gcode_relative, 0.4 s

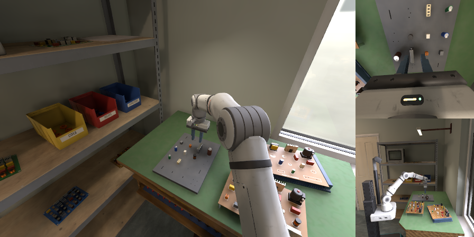R 654 268 119, 0 0 -100, 19 98 0, 32. Base. Camera 9 176 659, 81 25 -54, 30 -96 0

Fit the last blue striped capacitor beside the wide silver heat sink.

G91 G1 X-15.6 Y89.4 Z-27.7 A-0.1 B0.2 C-1.5 S31.6
